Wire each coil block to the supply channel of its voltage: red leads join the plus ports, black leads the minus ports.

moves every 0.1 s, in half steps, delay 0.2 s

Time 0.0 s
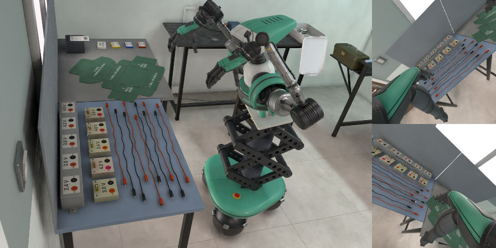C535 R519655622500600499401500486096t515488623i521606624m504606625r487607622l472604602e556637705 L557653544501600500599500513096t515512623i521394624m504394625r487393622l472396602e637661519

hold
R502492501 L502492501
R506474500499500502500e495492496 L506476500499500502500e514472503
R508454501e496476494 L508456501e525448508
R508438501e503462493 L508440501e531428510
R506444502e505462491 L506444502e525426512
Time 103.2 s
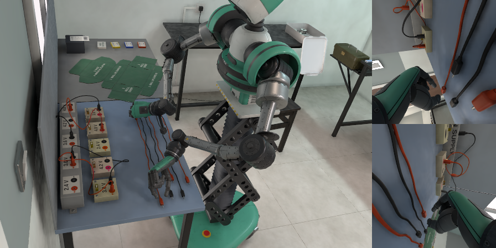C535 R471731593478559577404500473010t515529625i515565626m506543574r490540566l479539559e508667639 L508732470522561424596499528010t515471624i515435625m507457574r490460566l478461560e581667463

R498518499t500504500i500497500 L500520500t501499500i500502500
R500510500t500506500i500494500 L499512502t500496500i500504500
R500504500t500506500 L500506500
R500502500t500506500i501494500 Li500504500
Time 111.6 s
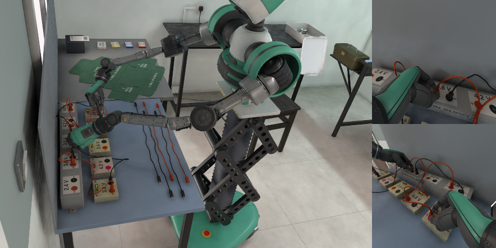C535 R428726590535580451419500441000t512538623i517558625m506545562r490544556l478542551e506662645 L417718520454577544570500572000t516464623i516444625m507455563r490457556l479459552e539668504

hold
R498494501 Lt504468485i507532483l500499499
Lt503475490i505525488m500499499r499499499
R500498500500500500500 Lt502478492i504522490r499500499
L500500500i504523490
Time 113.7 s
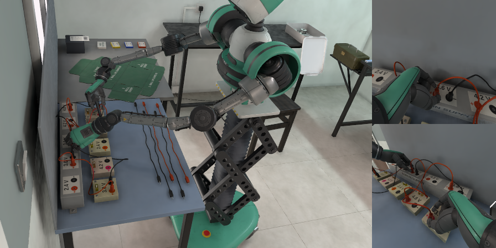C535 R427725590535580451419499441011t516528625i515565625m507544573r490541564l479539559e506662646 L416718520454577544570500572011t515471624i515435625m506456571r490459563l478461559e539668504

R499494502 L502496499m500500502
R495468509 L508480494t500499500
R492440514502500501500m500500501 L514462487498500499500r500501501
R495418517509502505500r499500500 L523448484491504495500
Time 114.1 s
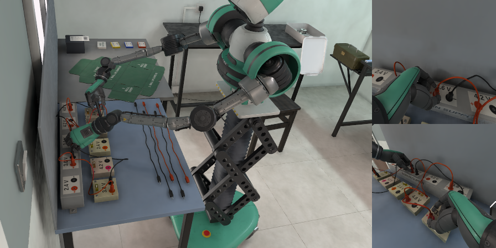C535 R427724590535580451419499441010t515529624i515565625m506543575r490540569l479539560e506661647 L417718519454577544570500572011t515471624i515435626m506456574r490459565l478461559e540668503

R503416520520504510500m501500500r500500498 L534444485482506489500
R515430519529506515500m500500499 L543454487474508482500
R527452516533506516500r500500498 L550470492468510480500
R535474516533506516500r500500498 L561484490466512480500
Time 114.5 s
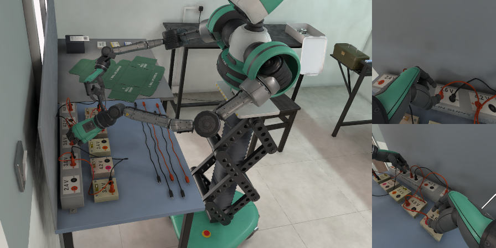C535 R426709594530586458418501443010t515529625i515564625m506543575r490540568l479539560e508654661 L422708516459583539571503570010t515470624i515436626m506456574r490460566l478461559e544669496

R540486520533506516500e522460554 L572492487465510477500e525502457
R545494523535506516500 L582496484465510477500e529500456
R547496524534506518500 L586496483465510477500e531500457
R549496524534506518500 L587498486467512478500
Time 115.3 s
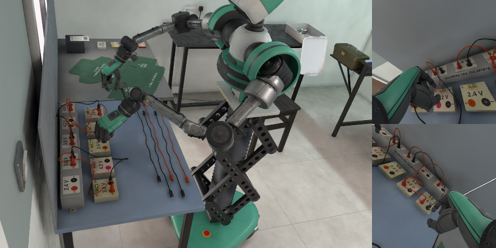C535 R442704605506600503412506453010t515529625i515564625m506543574r490540566l479539560e517643678 L454705509488599498582511556010t515470624i515436626m506456574r490460566l478461559e555670480

R545506525535506516500 L587508486465510477500
R545514525535506516500 L588514484465510477500e527492472
R547522526535506516500 L588524484465510477500e526494474
R547530526535506516500 L588532484467510478500e527498479
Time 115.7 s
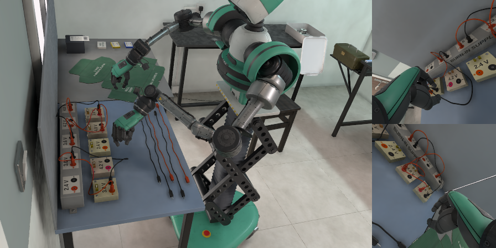C535 R451705611494596526409506458010t515529625i515564625m506543574r490540566l479539560e519642680 L472706505501597475588511547010t515470624i515436626m506456574r490460566l478461559e561670475

R545540525535506516500 L587544486467510478500e527504485
R541550522535508516500 L581552486465510477500
R538556519535508516500 L572560487465510477500
R530560517535506516500 L561564490467508478500
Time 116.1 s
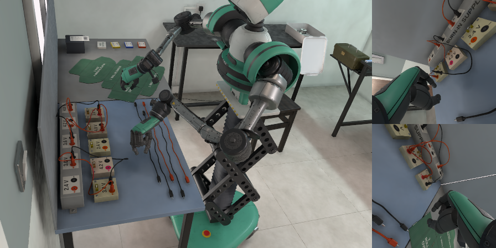C535 R460712617485586549407505464010t515529625i515564625m506543574r490540566l479539560e520647679 L490712501512587452592508538010t515470624i515436626m506456574r490460566l478461559e567670471

R525558513535506516500 L548560493468508480500
R519550507531506515500 L532552499472508482500
R512542503525504513500 L519544499475506485500
R506538502518502509500e491528466 L510538501482504489500
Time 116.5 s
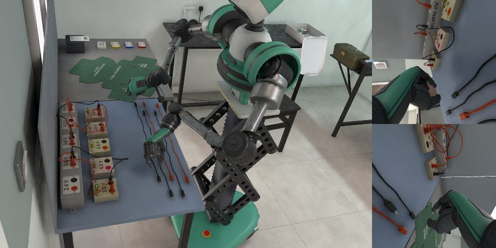C535 R466723621479570569405502469010t515529625i515564625m506543574r490540566l479539560e518657671 L502724499519571433595503530010t515470624i515436626m506456574r490460566l478461559e568673473

R502536501513502506500e491520473 L504536499488504492500
R500520500 L502522501
L500508500
hold
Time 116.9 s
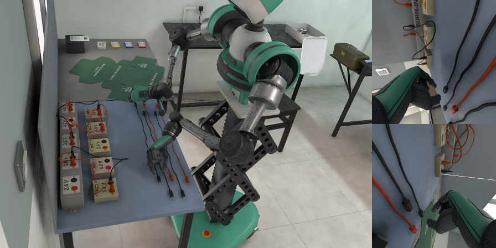C535 R467730622477559577404500471010t515529625i515564625m506543574r490540566l479539560e516662666 L504732498522561424596499527010t515470624i515436626m506456574r490460566l478461559e567675477

R502500501
hold
hold
R501514498 L500512500
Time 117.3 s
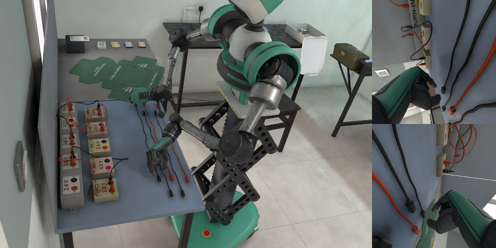C535 R467730622477559577404500471010t515529625i515564625m506543574r490540566l479539560e517662666 L504732498522561424596499527010t515470624i515436626m506456574r490460566l478461559e567675477

R501528496 L502522499
R503530497 L502526501
R500522500t500503500i500498500 L500520500t500498500i500504500
R500514500t500505500i500496500 L500512500500500500500t500496500i500506500
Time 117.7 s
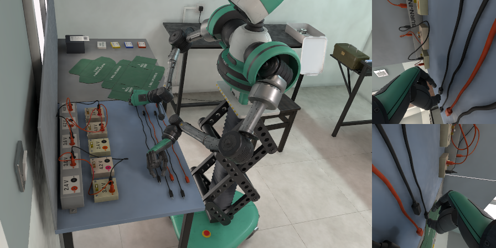C535 R467734621477559577404500471010t515529625i515564625m506543574r490540566l479539560e517664664 L504735498522561424596499527010t515470624i515436626m506456574r490460566l478461559e567676478

Rt500505500i500495500 L500506500i501506500
R500502500t500505500i501495500 L500502500t500496500i501506500
Rt500505500i501495500 Lt500496500i501506500
Rt500501500i500498500 Lt500501500i500504499
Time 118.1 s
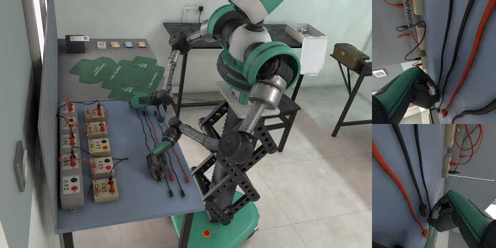C535 R467736621477559577404500471002t515534625i516560626m506543574r490540566l479539560e517664664 L504737498522561424596499527003t515467624i516441626m506456574r490460566l478461559e567677479

R500502500t500505498i500496498 Lt500497499i501506498m500500499r500500499
Rt501509497i501491497m500500497r500500497l500500498 L501502498t501492497i502509496m500500497r500500497l501499498
Rt501508497i501492497l501500497 Lt501493498i501506498
Rt501508497i501491497m500500497r500500497 Li501505498m500500497r500500497l501500497
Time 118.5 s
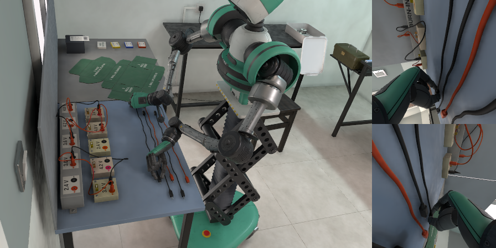C535 R467736621477559577404500471001t515535624i516559625m506543574r490540565l479539559e517665663 L504737498522561424596499527002t515467624i516444626m506456573r490460565l479461559e567677479

Rt501509497m500500497r500500497l501501497 Li501506498m500500497r500500497l500500498
Rt502511497i502490497m500500497r500500497 Lt501493498i501508497m500500497r500500497l500500498
R500486500496502501500i502490496m500500497r500500497l500500498 L500488500504498501500t501491498i502509497m500500497r500500497l500500498
R500462500487504501500i502489496m500500497r500500497l500500498 L501464498511496505500t501490497i502510496m500500497r500500497l501499498e504484478
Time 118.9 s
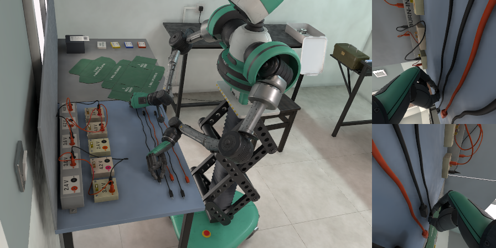C535 R467736622477559577404500471000t515536624i516558625m506544570r490540561l479540555e517665663 L504737498522561424596499527002t515466624i516443625m506456569r490460561l479460556e567677479

R497436495477506500500t501509497i501491497m500500497l500500498 L495436495519494512500t501491497i502509497m500500497l500499498e509474463
R495420488470508497500t500505498i500495498m500500497r500501498l500501498 L488418492527492516500t500495498i500505498m500500497r500499498l500499498e514468458
R490410476465508498500t500504499i500496499m500501498 L477408487530492519500t501494498i501506498e514468458
R486404463463510500500r500502500l500501500 L462402481532490520500t501495499i500505499m500499498r500499499e510464463
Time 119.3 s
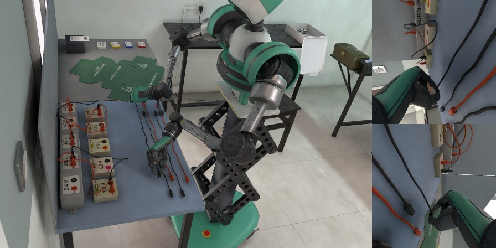C535 R467726620480570569403496475001t515535624i516558625m506544566r490540558l479540553e518659669 L503727498520571433595502531002t515466624i517444625m506456566r490460559l479459553e569673473

R481406449463510500500t501505499m500500501l500500501 L450404477532490520500m500499500r500498500e503466468
R478408440465510498500 L441406473530490519500i500505499m500500501l500500501
R476420431465510498500 L435418471530490519500t501496499m500501502r500499501
R475428422463510498500 L428428467532490520500i501505498
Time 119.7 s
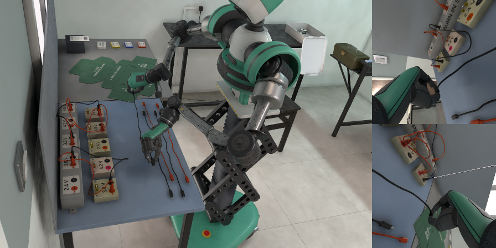C535 R463708610484585550402491483001t515535624i516559625m506544566r490542558l478541553e516654672 L494708494513586451592508538002t515466624i516443626m506455565r490458558l478459553e570666466

R476448418463510500500m500500501r500499501e471502463 L426446466532490520500
R476466418463510500500 L424466466532490520500
R474484418461510499500 L424482466532490520500t500493498i501506498
R474492418461510499500 L424492466533490522500t500492498i501507498m500499499r500500499l500500499
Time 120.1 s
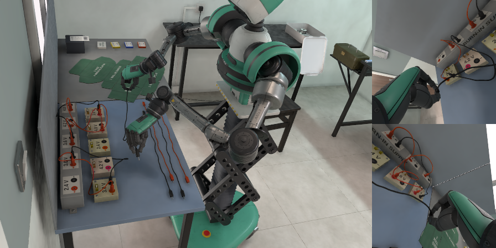C535 R459697593487595527401489493001t515535624i516559625m506544567r490541559l478541553e510654664 L478697488504596473588510547002t516467624i516443625m506456566r490458559l478459553e568663464

R475498420461510499500t501506498i501494498 L424498466533492522500t500491497i501508497m500499498r499499498e491498504
R476498418463510500500t501507498i501493498m500500499r499501499 L424502466531492521500t501490497i501510497l500499498e488498507
R476500418463510500500t501508497i501492497m500500498r499501498l500501499 L424502466531490521500t502489497i502511496m500500498r500499498e482500512
R476500418461510499500t501509497i502491497m500500497l500501498 L426504466531490521500
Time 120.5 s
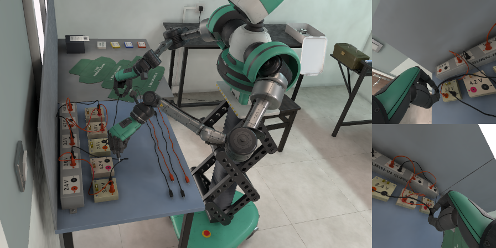C535 R453696575489599501401489503001t515535624i516558625m506544567r490541559l478541553e508659655 L462696482492600495583510555002t515466624i516443625m506455565r490457557l478459552e566662466

R475506420461510499500t501510497i502490497r500501498 L426506466531490521500
R475512420461510499500t501511497i502490497m500501498 L426510468531490521500m500500499
R476522423460510501500e503526459 L428518469531490521500
R479534429460510501500i501489496r500500499 L434526471532490520500
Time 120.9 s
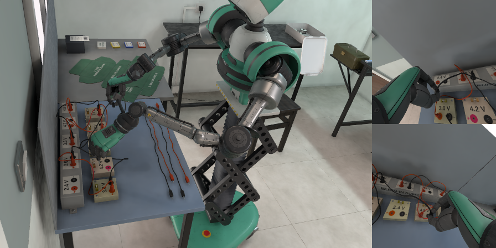C535 R448697557489596476401492513000t515536624i517558625m506544564r490543557l478542552e507664646 L446697476477596516578508563001t515466624i516444625m507455563r490457556l478458551e560663469

R482544441462510502500 L445532474532490520500
R487554452463508500500 L456538479531490521500
R491564466466508501500 L469548485526490518500
R495572480477506502500 L481554493519492514500
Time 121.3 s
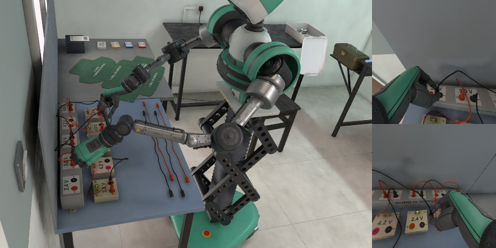C535 R444706544487587452402497521001t515536624i516558625m506545563r490543556l478542551e510670639 L434702471463586535572503569001t515466624i516444625m507455563r490457556l478458551e555664475

R499572489485504500500 L490550497510496507500
R499562496e515514492 L496542499t501491497i501509497
R500542500t501509497i501491497 L500528500t500495498i500505498
R501518502t501505498i501495498 L502514501t500496499i500504499m500500502r500501501l501501501
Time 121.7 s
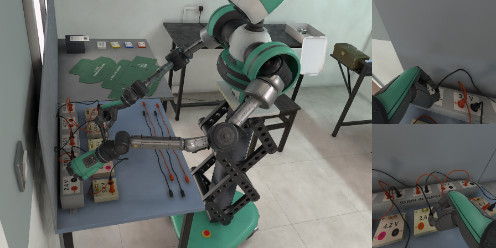C535 R443719540486580442403500524001t515536624i516558625m506545563r490543556l478542551e515676637 L431711470457580542570500571002t515466624i516444625m507455563r490457556l478458551e553667479

Rt501504499i501496499m500499501r500500501l501500501 Lm500501503r500501502l501501502
Rm500499502r500500502
R500500500m500499503r500499502l501499502 Lm500500502r500500502
Rr500499502 L500500500502500501500
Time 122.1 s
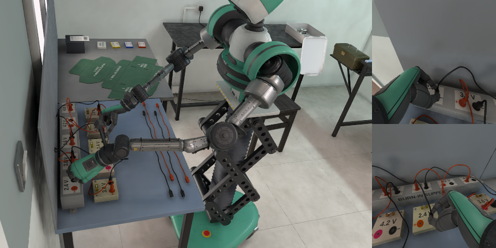C535 R443722540486580442403500524001t515535624i516559625m506544564r490543557l478541552e515676636 L431713470457580542570500572002t515466624i516443626m507456565r490458558l479459553e553667479

R499502502 L498502499503500503500
R499502504 L498506499503500503500
R499506504 L498508499503500503500
R499508502 L500506500
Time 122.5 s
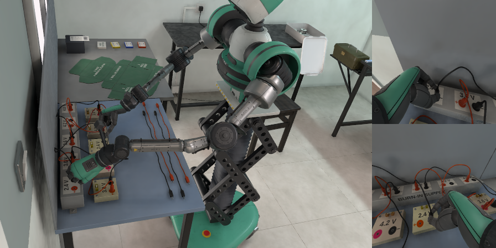C535 R443722541486580442403500524001t515535624i516559626m506544566r490542559l479541553e515676637 L431714470456579543570500572002t515466624i516443626m507456566r490458559l479459553e553667480

R500512500 L500510500
R500514500 L502514501
R500512500 L500512500
Lt501495499i501505498l500500501
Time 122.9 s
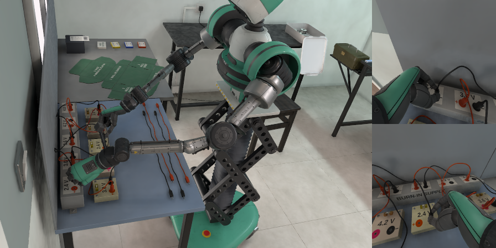C535 R443724541485580442403500524001t516535624i516559626m506544566r490542559l479541553e516677636 L430715470455578544570500572002t515466624i516443626m507456566r490458559l479459553e552667480

Rm500500501
Rt500506498i500494498
Rt500507498i501493498m500500499r500500499
Rt501514495i502485494m500500499 L500502500t500490497i501510497
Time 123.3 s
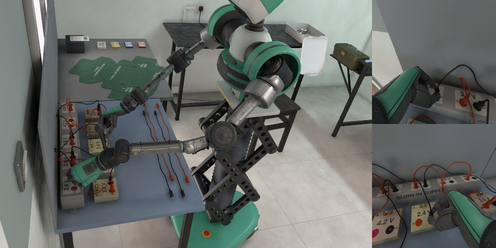C535 R443725541485580442403500524001t516535624i516558625m506544567r490542559l479541553e516677636 L430716470455578544570500572002t516466624i516443625m507455566r490458559l478459554e552667481

R500502500t502525490i505475489 Lt501481493i503518493
R500504500t504535482i507466481m500501499r500501499l500501499 L500506500t503472488i506527487m500500499r500500499l500500499
R500506500m500501498r500501498 L500508500t503468485i506531483m500500498r499500498l500500498
R502512501t504535482m500501498l500501498 L500512500t504466482i507534480m500500497r499499497l500499498
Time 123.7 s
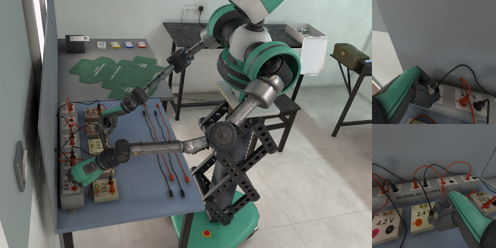C535 R443725541485580442403500524000t516537624i516557625m507544566r490542558l479541553e516677636 L430716470455578544570500572000t516465624i516444625m507455566r490458559l478459554e552667481

R502518501m500500498 L500518500t504466483l500499498
R500522500i507466480 L501524498
R501526498 L500526500t503467483
R500530500 L500530500
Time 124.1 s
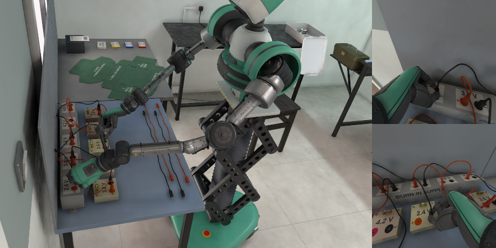C535 R443726541485580442403499524000t517537624i516557625m507545563r490542557l478542551e517677636 L430718470454578544570501572000t517464623i517444625m507455563r490457556l478458551e552667481

R500532500 L500534500
R500532500 L500534500
hold
hold
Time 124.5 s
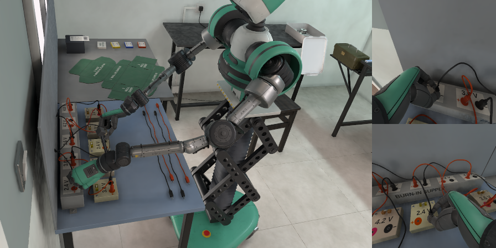C535 R443728541485580441403499524000t518537624i517557625m507545563r490542557l478542551e517678635 L431720470454577544570502572000t517464623i517444625m507455563r490457556l478458551e551667482

hold
R498516499 L498518499
R498508499 L498510499
R499500498 L498502499
R501496498 L500496500
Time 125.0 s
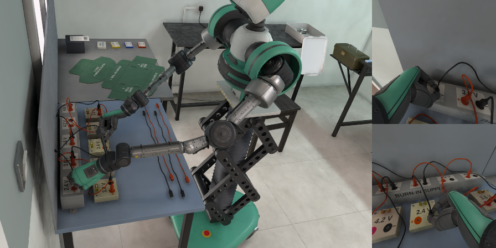C535 R443728541485580442403499524000t518537624i517557625m507545563r490542557l478542551e517678635 L431719470454578544570501572000t517464623i517444625m507455563r490457556l478458551e551668482

R500496500 L500496500
R500496500t502532484i506469484r499501499 L500496500
Rt501525489i504476489m500501499r499501498l500501499 Lt503470486i506531483m500499499r500500499
Rt500518493i503483493 Lt504471486i506530483
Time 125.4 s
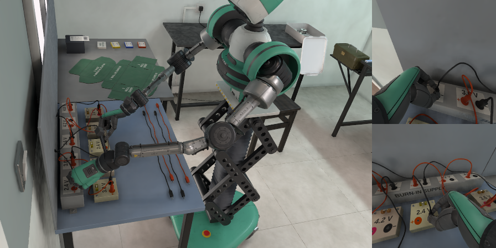C535 R443728541485580442403500524000t517537624i516557625m507545563r490543556l478542551e517678635 L431719470455578544570500572000t516464623i517444625m507455563r490457556l478458551e552668481

Rt500516494i502484494 Lt502479491i504523489m500499498r500499499l500500499
Rt501520492i503480491l500499500 Lt502486495i503517493m500500499
Rt501517494i503484494
R500496500 Lt502483494i503518492
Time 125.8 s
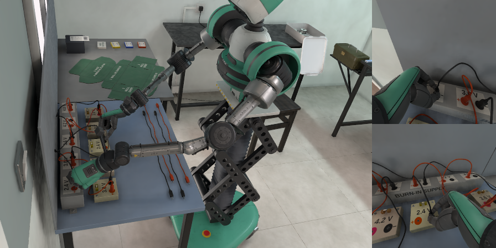C535 R443728541486580442403500524000t516536624i516558625m507546562r489543555l478542550e517678635 L430719470455578544570500572001t516465624i516444625m507454562r490456555l478458550e552668481

Rt502521492i502480491m500499500r500500501 Lm500500501
Rt503524490i503477489 Lt503478492i504521491
Rt504528487i504474487 Lt503475489i505524488
Rt505531485i506471485 Lt504471487i506528486
Rt505534482i506468482 Lt504469485i506531483l501500501
R502498501t503518493i503483493 L500498500t502484494i503517493
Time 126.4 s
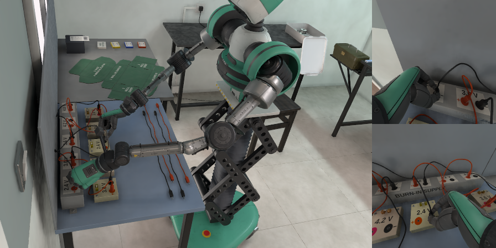C535 R443728541486581442403500524000t516537624i516557625m507545562r490543556l477542550e517678635 L430719470455578544570500572001t516465624i516444625m507454563r490456555l477458550e552668481

R502502501t500499500i501500500e495496503 L500500500t500501500i500499500l499500500
Ri500501500 Lt500501500l500500499
Rt500498500i500501500 Lt500501500i500498500
R502496501t500498500i500501500 L502496501t500502500i500498500
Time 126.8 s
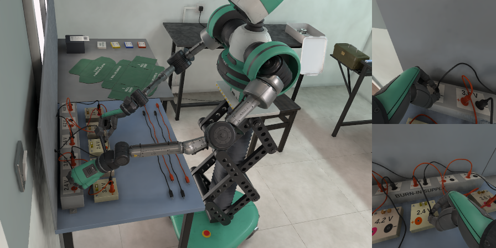C535 R443728541485580442403500524001t516535624i517559625m507545562r490543556l477542550e516677635 L430719470455578544570500572003t516467624i516443625m507454563r490456555l477458551e552668481

R502484501t500497500i500502500 L501488502
R500474500t500495500i499505499m500499504r500498503l501499503 L501478502
R499470502r500499503 L503474503t500499500i499498500m500501503r500501502l500500502e508494486
R500476500t499498500i499502500m500499508r500498506l501498506 L504480501m500502503
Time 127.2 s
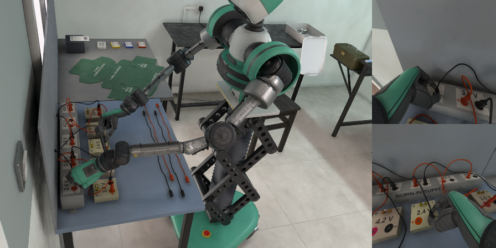C535 R443726541485580442403500524005t516533624i516561626m507545562r490543556l477542551e516677636 L430717470455578544570500572006t515468624i516441626m507454563r490456555l478458550e552668481

R500486500m500500504r500500504l501499503 Lm500502503r500500503l500500503
Rm500500503r500500503 L499498502i500499500m500502504r500502506l501502505
Rm500500502r500500502l500500502 Lm500502504r500501504l501501503
Rr500500502l500500502 Lt500501501m499500506l502503504
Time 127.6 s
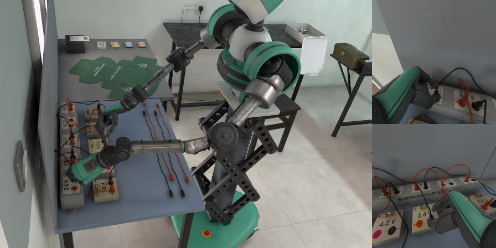C535 R443722541486580442403500524009t515530624i515564625m507543569r490541562l478539556e515676637 L431714471455578544570500572005t515468624i515439626m507457566r490457558l477458553e553667479

R502500501m499500502r500500502 Lm499499504r500500502l501501503
Rm499500502r500500502l501500502 Lm500499504l501501503
R502486507m500500502 L505490495t500502500i500497500r500500502
R504458516m500500502r500499501 L512476489r500500502l500500502
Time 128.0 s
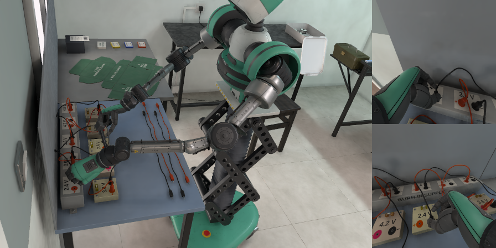C535 R443722541486580442403500524009t515530624i515564625m506543571r490541564l478539558e515676637 L431714471455578544570500572006t515468625i516438626m506457572r490458563l479461557e553667479

R507436525508498500500m500500502r500499501 L521464485493502496500m500499501
R513430529518494501500 L531460492482504491500r500501501
R516440532529492500500e473466521 L540464499473508484500r500501501
R520456533535492500500e473466515 L546474507470510481500
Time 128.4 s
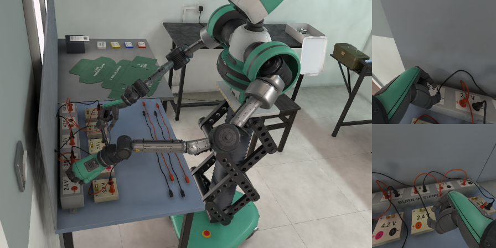C535 R444713544486582445403499523009t515530624i515564625m506543574r490540566l479539559e514673642 L434709469457580541570501571009t515470625i516436626m507457574r490458565l478461560e557667475

R524474538539490501500 L555484512468510480500r500501501
R529486546539490501500 L567492513466510480500
R535494552539490501500 L577496516467510478500
R538498555539490501500 L582496517467510478500
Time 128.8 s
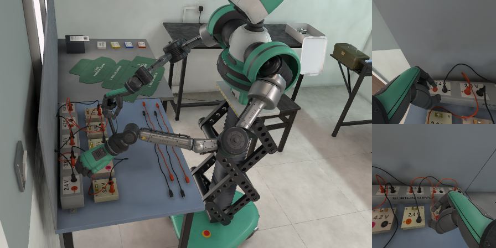C535 R448706552488593466402493516009t515530624i515564625m506543574r490540566l479539559e510667645 L444705470469592525575507566009t515470625i516435626m507456574r490460566l478461560e564666469

R538500557539488501500 L584498518469512479500
R536498556539490501500 L584500518469512479500e542484470
R536500556540490499500 L584500518467510478500
R536500556540490499500 L584500518467510478500
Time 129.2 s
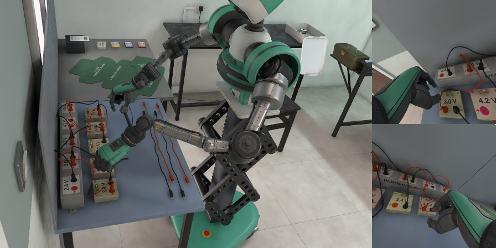C535 R456705564489599491401489507009t515530624i515564625m506543574r490540566l479539559e509664650 L461705472484599505581510558010t515470625i516435626m507456574r490460566l478461560e573664463

R538502557537490500500 L584502518467510478500
R538504557537490500500e498484520 L584506518467510478500
R538510557539490501500e499486516 L584510518467510478500
R535518558539490501500e502490515 L584518518467510478500
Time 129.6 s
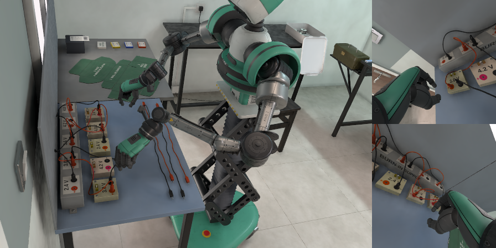C535 R464705577488598516401488497009t515530624i515564625m506543574r490540566l479539559e509662655 L479705475497598482586512550010t515470625i516435626m507456574r490460566l478461560e580662459

R538526557539492501500 L584528518467510478500
R538536557539492501500 L584540518467510478500
R536546554537490500500 L582548517467510478500
R533554551537490500500 L577556516467510478500
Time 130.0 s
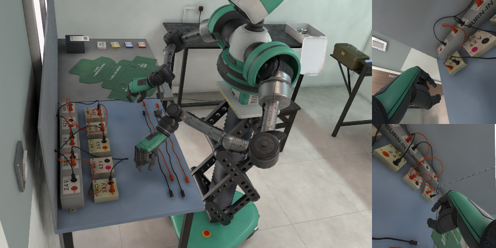C535 R471709590485590542401490487009t515530624i515564625m506543574r490540566l479539559e510661658 L497709477509591459591510541010t515470625i516435626m507456574r490460566l478461560e586661458

R531558544537490500500 L565562514467508478500
R526560534537490500500 L551562512469508479500e494526519
R518554524535492500500 L538558511470508481500e488524519
R513546514531494501500 L525546507473508484500
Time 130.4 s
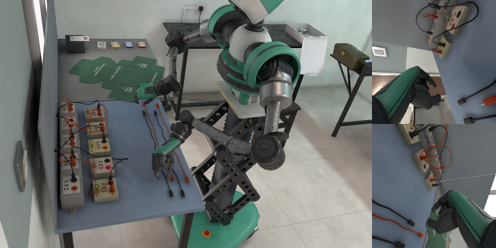C535 R478719600481576562403494478009t515530624i515564625m506543574r490540566l479539559e512664658 L512720480517577439594505533010t515470625i516435626m507456574r490460566l478461560e588666461

R509540507525494501500 L515542504479506486500
R503538503516494501500 L508538502484504489500
R502528501510496501500 L504530501
R500514500 L502516501496502499500
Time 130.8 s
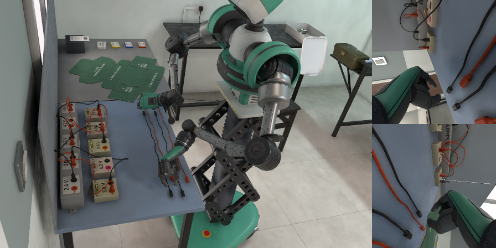C535 R480728604478562576404499473009t515530624i515564625m506543574r490540566l479539559e513668652 L517729480522563426596500528010t515470625i516435626m507456574r490460566l478461560e585670465

hold
R500500500 L500500500500500500500
hold
hold
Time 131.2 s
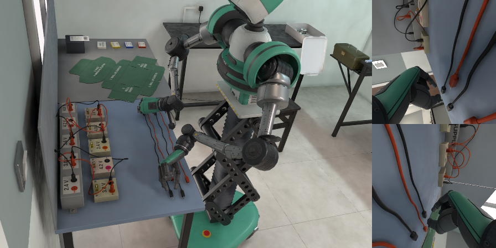C535 R480731604477559577404500472009t515530624i515564625m506543574r490540566l479539559e513668651 L517732480522561424596500527010t515470625i516435626m507456574r490460566l478461560e585671465

hold
hold
R500500500
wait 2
R496512499e496500493 L499510502
R494522498 L498522501
R494522498 L499526502
